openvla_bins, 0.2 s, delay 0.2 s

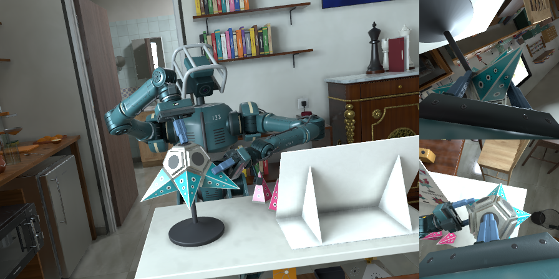R -77 0 1034, 31 93 -21, -88 20 -42, 0. L 9 114 1048, -79 39 -48, 24 -52 -82, 74. Base. Camera 512, -12 -97 -21

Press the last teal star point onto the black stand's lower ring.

128 128 128 128 128 128 1 130 127 128 128 128 128 205 128 128 128
